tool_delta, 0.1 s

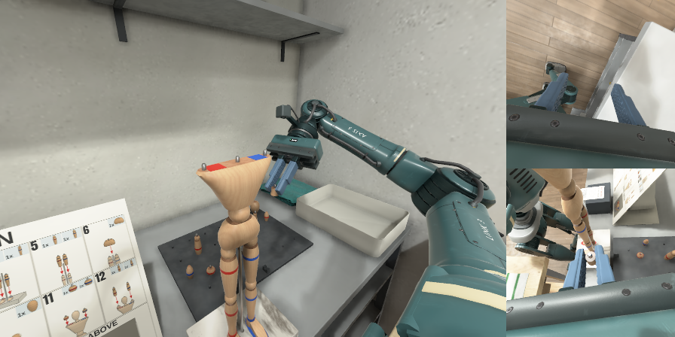R 46 181 389, -48 62 -62, -78 1 62, 15. L -490 364 -305, -1 100 1, -72 -1 69, 66. Base. Head -40 20. Camera 465, 0 34 94, 100 0 0

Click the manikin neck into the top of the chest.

R553489489499501502485 B500500500 E500500
